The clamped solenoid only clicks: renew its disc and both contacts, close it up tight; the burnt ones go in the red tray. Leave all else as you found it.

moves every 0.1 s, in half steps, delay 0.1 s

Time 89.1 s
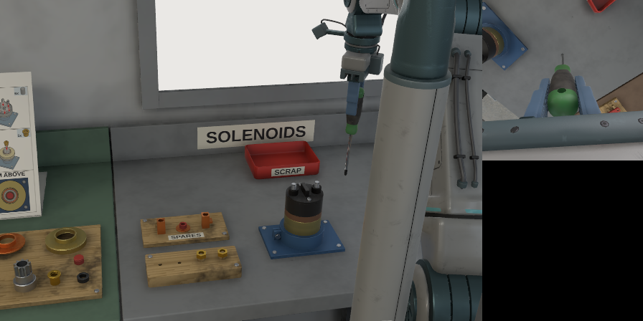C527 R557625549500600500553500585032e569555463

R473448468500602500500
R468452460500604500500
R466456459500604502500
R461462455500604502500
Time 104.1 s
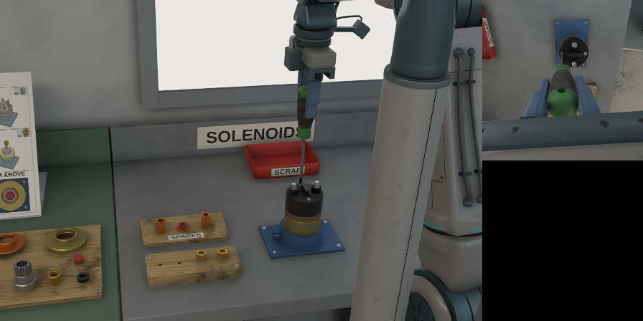C527 R531616518500600500546500411032e559543437

R500506502500378500500
R500506502500378500500
R500506502500378500500
R500506502500378500500
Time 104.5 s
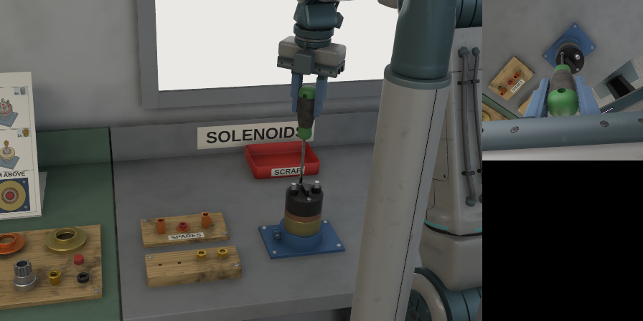C527 R531616519500600499599500484032e560543437

R498506502502378500500
R498506502502378500500
R498506502502378500500
R498506502500378500500
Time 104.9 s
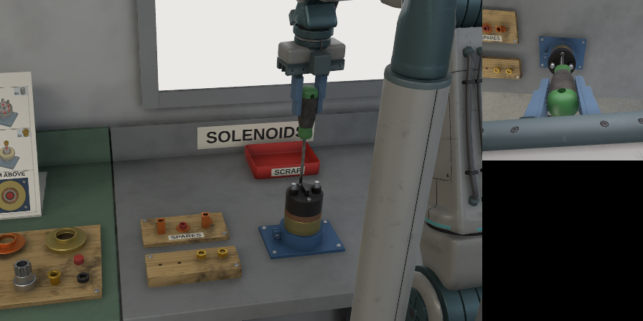C527 R531616519500600499579500562032e562543438

R498506502500376500500
R498506500500376500500
R498506500500378502500
R498506500500378502500
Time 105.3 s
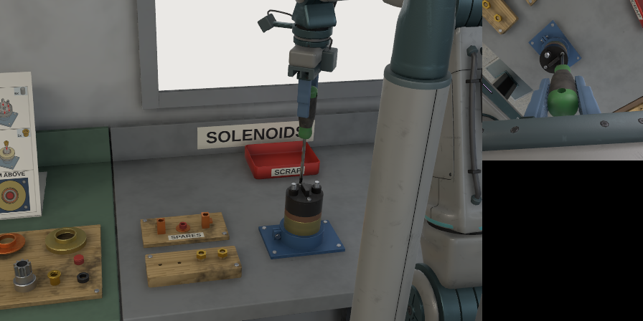C527 R531616519501600500518500598032e563543439

R498506500500378502500
R498506498500378500500
R498506498500378500500
R500506498500378502500
